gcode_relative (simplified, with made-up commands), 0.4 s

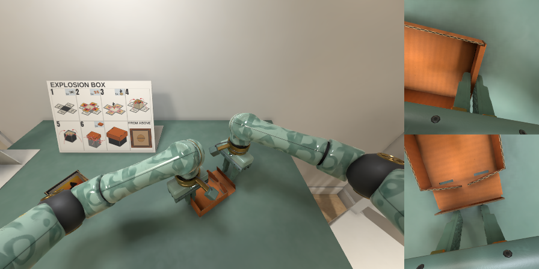R 517 -102 833, -7 11 -99, 83 56 0, 30. L 424 36 826, -1 0 -100, -58 81 0, 6. Base. Camera 173 -1 1326, 75 -1 -66, -1 -100 0

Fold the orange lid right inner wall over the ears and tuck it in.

T1 G91 G1 X4.7 Y-7.0 Z-21.5 A-2.4 B-1.8 C0.0 S30.0
T2 G91 G1 X0.0 Y0.0 Z0.0 A0.0 B0.0 C0.0 S0.4
